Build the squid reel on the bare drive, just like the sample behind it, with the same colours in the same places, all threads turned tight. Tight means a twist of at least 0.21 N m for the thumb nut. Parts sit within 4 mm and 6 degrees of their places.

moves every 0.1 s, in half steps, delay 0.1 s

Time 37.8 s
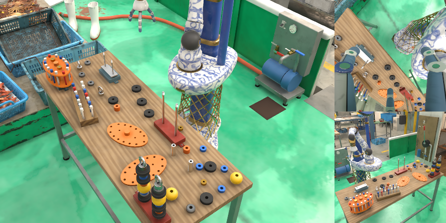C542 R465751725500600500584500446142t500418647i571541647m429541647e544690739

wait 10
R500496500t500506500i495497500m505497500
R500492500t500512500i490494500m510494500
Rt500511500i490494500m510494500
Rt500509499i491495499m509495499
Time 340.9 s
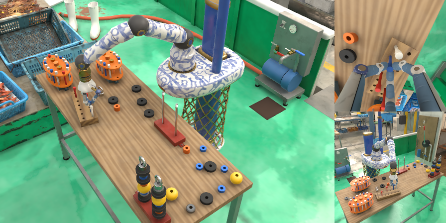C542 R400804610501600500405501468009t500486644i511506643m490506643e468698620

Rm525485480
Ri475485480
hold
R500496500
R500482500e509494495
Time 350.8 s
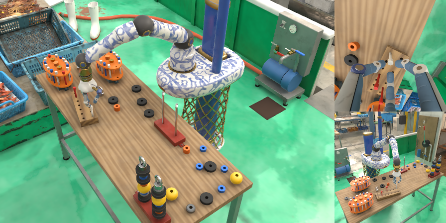C542 R404796601501600500405501469026t500479646i518510647m482511647e474696616

R498536499t500501500i498499499m502498499
R500532500t500504499i495497498m505497498
R502520501t500498502i503502502m497502502
Rt500498501
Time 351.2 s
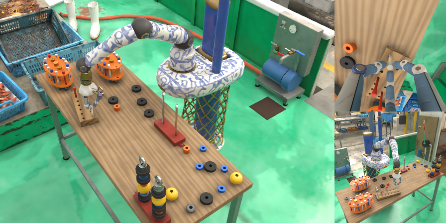C542 R404803601501600500405501469018t500482646i514508645m486508645e472699615

R500500500
Rt500503500i499499500m502499500
Rt500505500i496498500m504497500
Rt500505500m505497500
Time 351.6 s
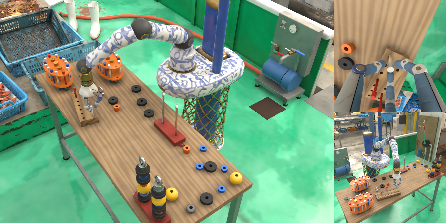C542 R404804601501600500405501469022t500480647i516510647m484510647e472700615

Rt500505500i496498500m504497500
Rt500505500i496498500m505497500
Rt500501499i499499499m502499499
Rt500510494i486492492m514492491
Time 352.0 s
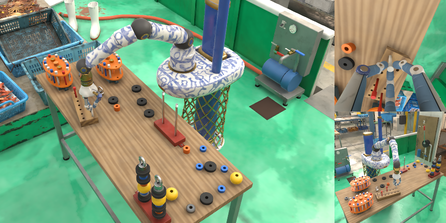C542 R403804601501600500405500469013t500486647i513508647m488507647e472700615

Rt500520487i475485481m526485480
Rt500526483i468482473m532482472
Ri469482474m531482474
hold
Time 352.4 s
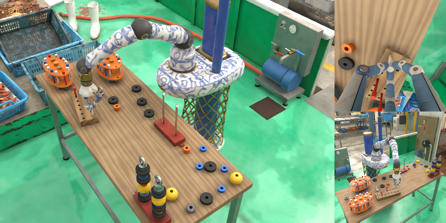C542 R404804601501600500405501469009t500488645i512507646m490506646e472700615

Rt500524485
hold
R500496500
R500482500
R499462502
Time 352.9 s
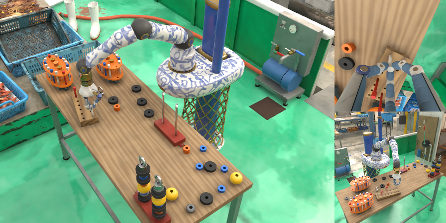C542 R404803601501600500405501469009t500488645i512507646m490506646e472700615

R499436506500498500500
R502418516500496500500
R504424547500494500500
R503444580500490500500
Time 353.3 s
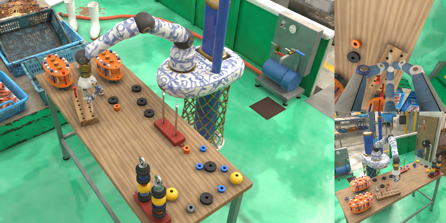C542 R404789604500600500405500467009t500488645i512507646m490506646e475693618

R500460600500488500500e507456544
R503466604500486500500e505462544
R505470605501486498500
R504470606501486498500
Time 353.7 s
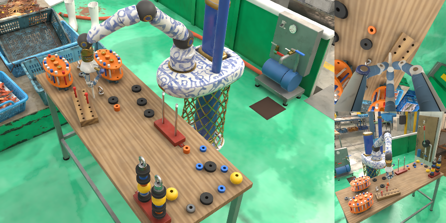C542 R405781624500600499409500459009t500488645i512507646m490506646e477684627

R503470606500486500500
R503470604500486500500
R505470605503486499500
R504470606503488499500
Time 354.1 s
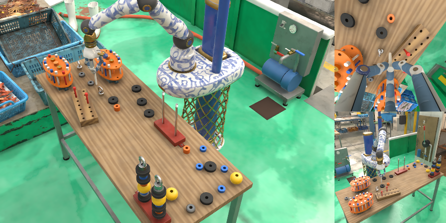C542 R406775646500600499413499450009t500488645i512507646m490506646e477677638

R503470606502488501500
R503472606500486500500
R504476606501486498500
R504476606501486498500e491496537
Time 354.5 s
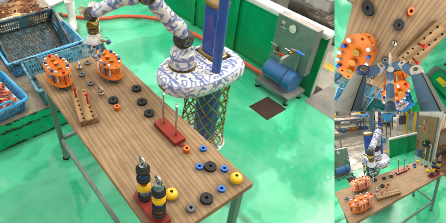C542 R406769668500600499419499442009t500488645i512507646m490506646e477673648

R504478606502486501500e489500535
R504482606502486501500
R504486608502486501500
R503488610500486500500
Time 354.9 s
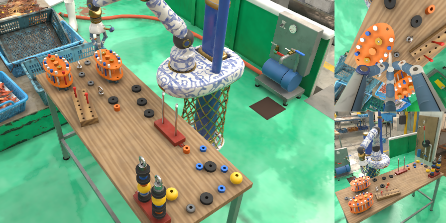C542 R408765690500600499425500434009t500488645i512507646m490506646e475673656

R505490609500486500500
R505494609502486501500
R505498605502486501500
R503502595502488501500
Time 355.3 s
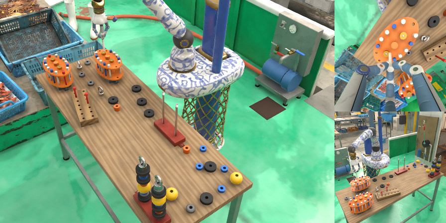C542 R408763713500600499432499426009t500488645i512507646m490506646e471675667

R501512568502492501500
R502520540502496501500
R502516516m530484475
hold
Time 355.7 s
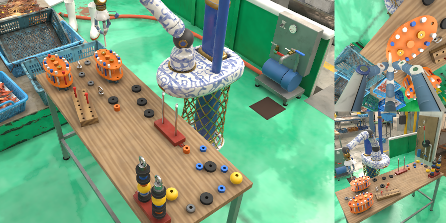C542 R409766725500600499436500423009t500488645i512507646m490506646e467679675

R500502500
hold
hold
hold
R499514502498498499500
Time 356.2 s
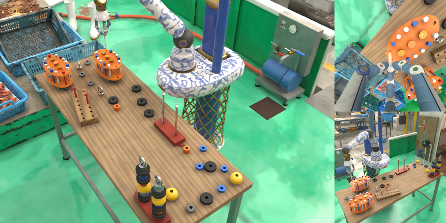C542 R409767726500600499436500423009t500488645i512507646m490506646e467679675

R497528501
R497536501499500497500
R499538502
R500546500e480518500
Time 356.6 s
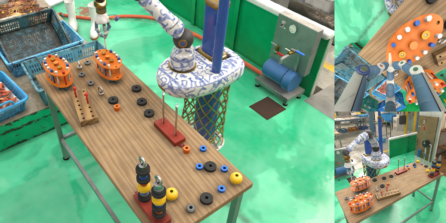C542 R409772726501600499437500423009t500488645i512507646m490506646e465681676

R500554500e480520500
R502564501e479522504
R501568503e480524507
R502558501e482522505
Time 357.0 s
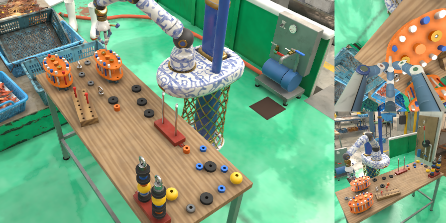C542 R409785726502600498437500422009t500488645i512507646m490506646e461686677

R502546501
R502532501
R500524500t500518490i475486482m524487483
R500512500t500506497i491495495m509495495
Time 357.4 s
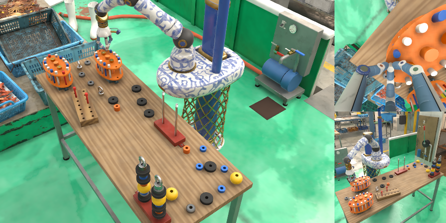C542 R409794726502600498437500423009t500488645i512507646m490506646e458690678

Rt500499500i501500500m499500500
Rt500499500
R500500500t500498500i501500500m499501500
Rt500498499i501501499m499501499
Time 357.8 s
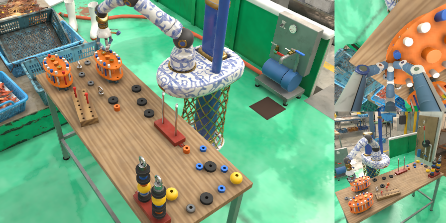C542 R409795726501600499437500423013t500486646i514508646m488507646e457690679

Rt500495500i504502500m495503500
Rt500495500i505503500m493504500
Rt500496501m495503501
Rt500497501
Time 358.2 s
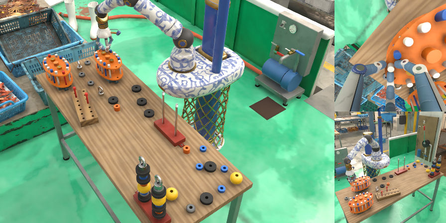C542 R409795726501600499437500423023t500481646i517510646m483510646e457690679

Rm498501501
hold
hold
Rm498501501
hold
R501502498m497501501
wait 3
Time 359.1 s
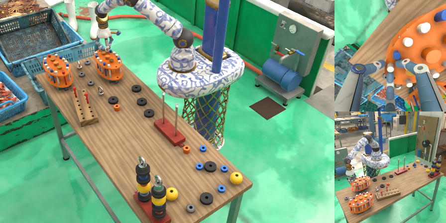C542 R409795726501600499437500423027t500479647i519511646m482510646e457690678

R498482499
R498462495
R488452473m500501500
R478458445502500501500m501500500
